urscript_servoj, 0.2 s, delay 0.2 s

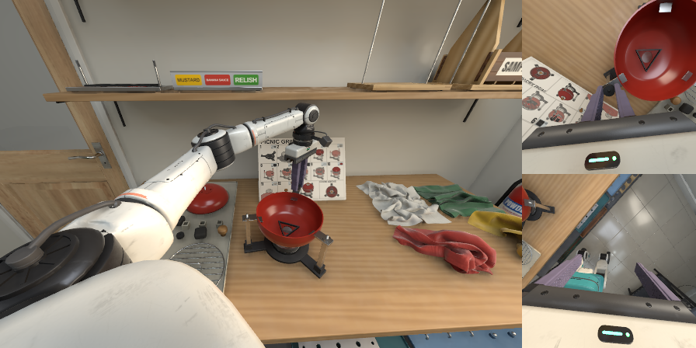R joints 154 35 -112 99 -38 101 -121, 336 -161 1258, 0 0 -100, 0 -100 0, 128. L joints 92 43 -80 53 85 -100 -73, 585 401 1018, 0 -1 -100, -99 -11 0, 27. Torso joints 387. Base. Head 50 30. Camera 128 69 1382, 56 66 -50, 77 -64 0
servoj([2.6794, 0.6133, -1.9565, 1.7326, -0.6666, 1.7598, -2.1151]) # right
rq_move(0) # right
servoj([1.6118, 0.7430, -1.3984, 0.9304, 1.4818, -1.7489, -1.2789]) # left
rq_move(201) # left
set_torso([0.387])
set_base([0.000, 0.000, 0.0000])
set_head([0.8729, 0.5220])

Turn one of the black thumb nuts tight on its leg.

servoj([2.6797, 0.6126, -1.9563, 1.7308, -0.6660, 1.7611, -2.1156]) # right
servoj([1.6174, 0.7424, -1.4090, 0.9315, 1.4846, -1.7460, -1.9766]) # left
rq_move(171) # left
